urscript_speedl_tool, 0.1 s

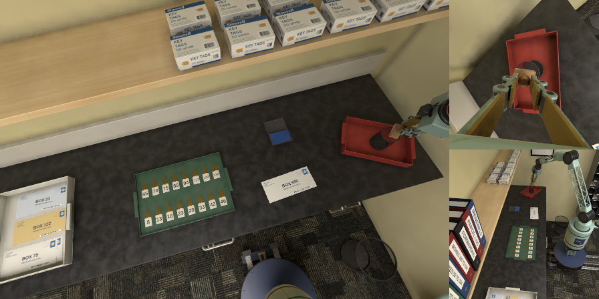R 702 793 416, 18 94 29, -47 34 -81, 28. Camera 1900, -5 92 39, 100 6 0

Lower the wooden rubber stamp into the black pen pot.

speedl(in_tool([-0.008, 0.015, 0.057, 0.00, 0.00, 0.00]), a=5)
rq_move(229)
